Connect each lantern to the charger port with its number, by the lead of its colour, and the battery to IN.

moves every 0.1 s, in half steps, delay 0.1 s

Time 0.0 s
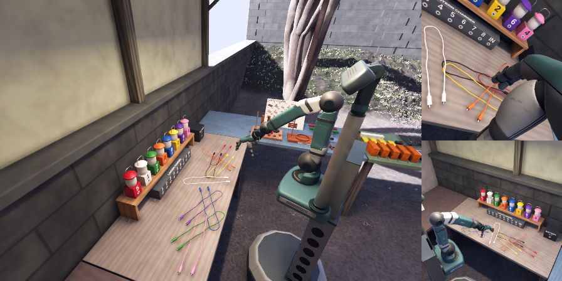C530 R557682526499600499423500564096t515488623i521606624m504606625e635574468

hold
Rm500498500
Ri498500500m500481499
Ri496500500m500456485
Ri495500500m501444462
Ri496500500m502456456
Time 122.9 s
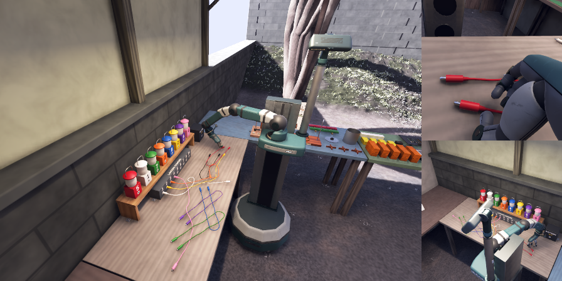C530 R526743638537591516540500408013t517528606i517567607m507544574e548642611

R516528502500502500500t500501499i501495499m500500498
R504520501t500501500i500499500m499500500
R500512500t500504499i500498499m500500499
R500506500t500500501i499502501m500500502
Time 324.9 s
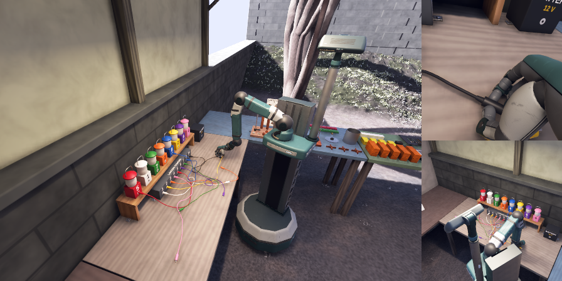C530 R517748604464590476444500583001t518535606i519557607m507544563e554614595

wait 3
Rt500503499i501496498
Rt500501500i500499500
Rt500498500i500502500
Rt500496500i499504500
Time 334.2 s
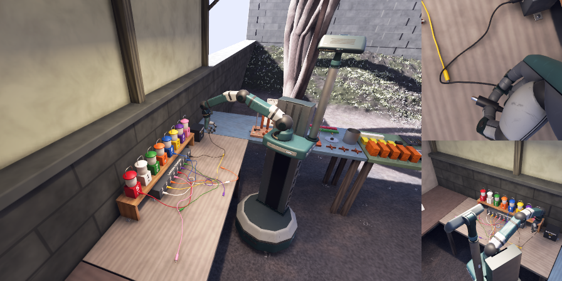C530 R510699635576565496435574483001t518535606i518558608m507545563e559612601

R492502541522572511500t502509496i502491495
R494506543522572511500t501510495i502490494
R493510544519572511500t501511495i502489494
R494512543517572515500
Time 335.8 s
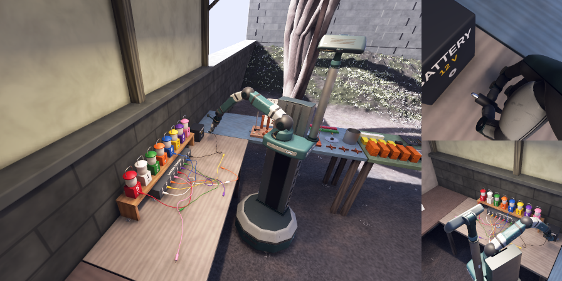C530 R499729670451581467521547586000t519536606i522557608m507545563e568615615

R475566524501522513500
R477542515501506506500
R484522508
R492510504t503509496i499491495
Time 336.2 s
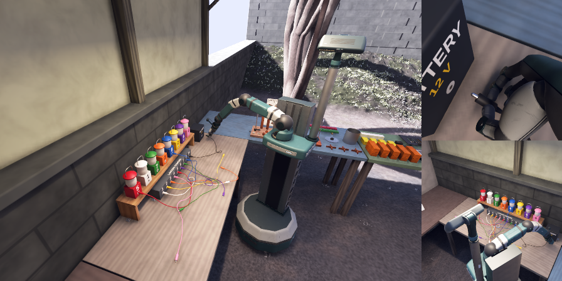C530 R494739674444578472526549583000t519536606i522557608m507545563e565626617

R497504500t502505498i498494497
Rt501505498i498495497
hold
hold
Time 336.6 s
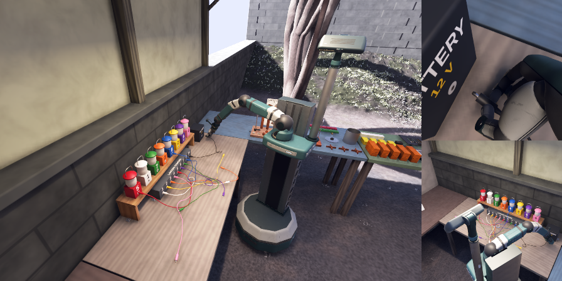C530 R493739674444578472526549583001t520536606i518557608m507545563e565627617

hold
R490500503502492497500
R478500506505482496500
R473500507506478495500
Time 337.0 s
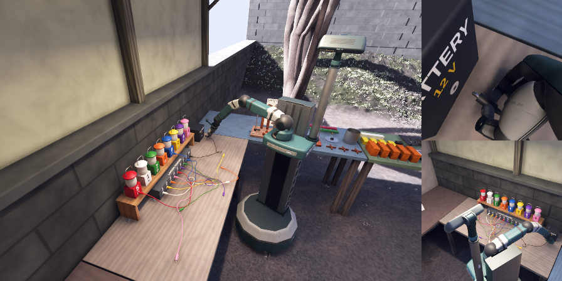C530 R491739675447579470522547586001t520536606i518557608m507545563e565629617

R475500507506480495500
R481500506504488498500
R486500505
R489500505
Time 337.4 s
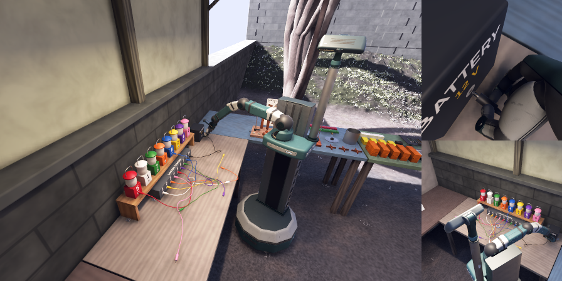C530 R487740676452582468515544589001t520536606i518557608m507545563e563634617

R490500503
R492496504
R495494504
R498494503t501506497i501493496
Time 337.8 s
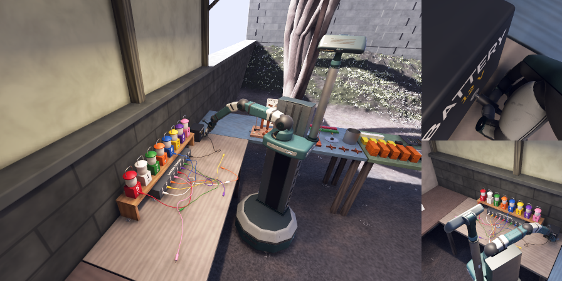C530 R486739677452581468515544589001t519536606i518558608m507545563e563635617

Rt501508496i502492495
Rt501509496i502491495
Rt501510495i502490494
R496498502t502513493i503486491
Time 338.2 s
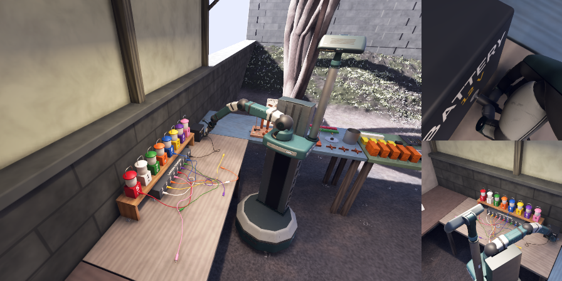C530 R486739677452581468515544589000t519536606i519558608m507545563e563635617

R490496500t503522486i505479484m500500501
R483496500t504526481i506476480
R477494501t504526481i506475480
R476492500502498501500m500500499
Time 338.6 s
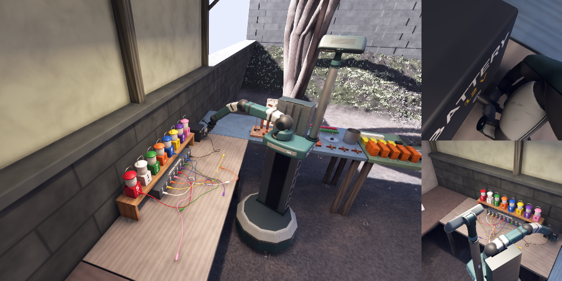C530 R484739677452581467515544588000t519537606i518558608m507545564e563637617

R480492498t503526481
R481494499502498501500
R481494499
hold
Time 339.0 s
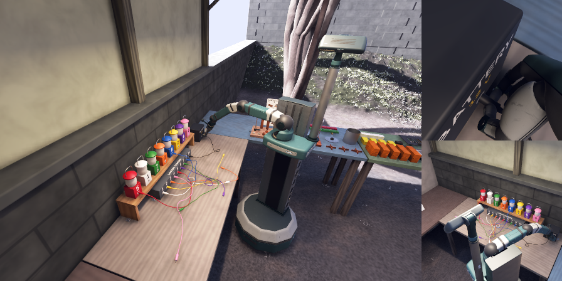C530 R484739677452581467515545588000t518538606i518559608m507545563e563638617

Rt503520487i505479486
Rt501507496i501492496
R486494499t500498500i500501500
R490496500t501496501i500502500
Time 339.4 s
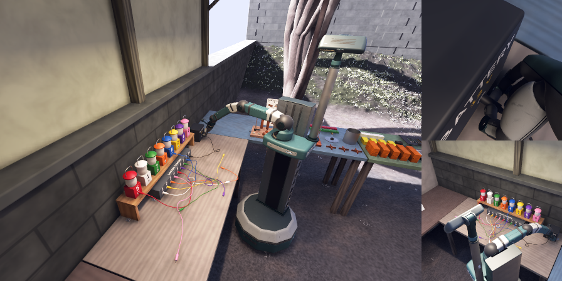C530 R483739677451581467515544588000t516538605i518560609m507545563e562637617

R498500499500500500500t501494501i499503500
R513504499498504499500t501491501i500504499m500499505
R521504498497508500500t500494500i500504498m500499506
R525504496493516503500
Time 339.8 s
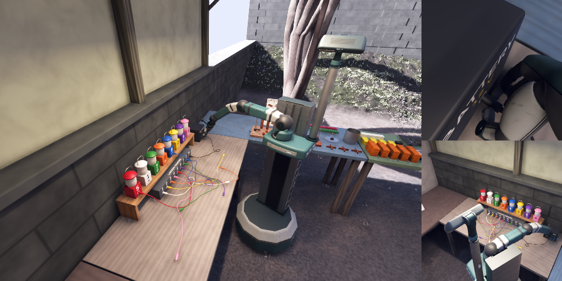C530 R485739676451581468517545588010t518530606i518565608m507544566e563636617

R526502494493520503500t500499500i500500499m499500506
R522500496495516504500m499500506
R514500498496510502500i500499501
R506500499m500500502
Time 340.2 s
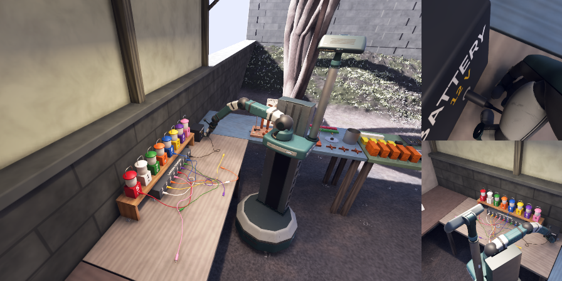C530 R489739676445578471526549583010t518529606i518565607m506544573e564632617

Rm500500501
hold
Rm500500501
hold
hold
R500500497
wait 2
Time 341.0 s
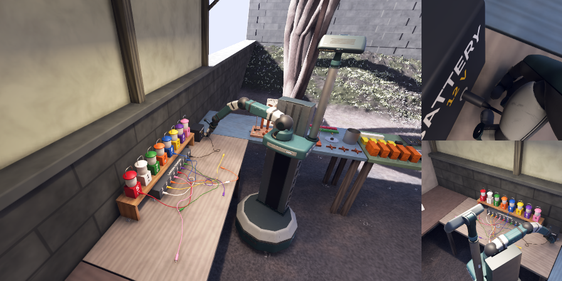C530 R489740675445578471526549583010t518529606i518565608m506544574e564631617

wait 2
R503498500
R506494502
R510490503500502500500
R518486503
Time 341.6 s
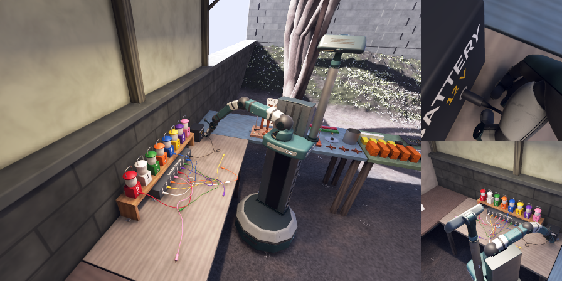C530 R490739676445578471526549583010t518529606i518565608m506544574e564630617

R522478504500502500500
R531464498500502500500
R536452484502500501500
R528450448503494502500
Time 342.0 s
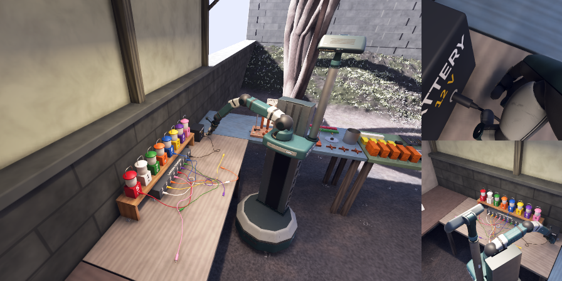C530 R495733675444578472528549583010t518529606i518565608m506544574e567619617

R513456411506484502500
R502464385508478503500
R497472374509474504500
R498476370509472504500
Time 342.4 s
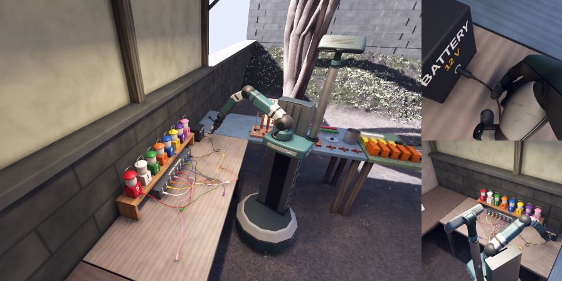C530 R498724656446578470516545588010t518529606i518565608m506544574e568602607

R499478368509472504500
R502482368509472504500
R503486366509470504500
R504488365509470504500
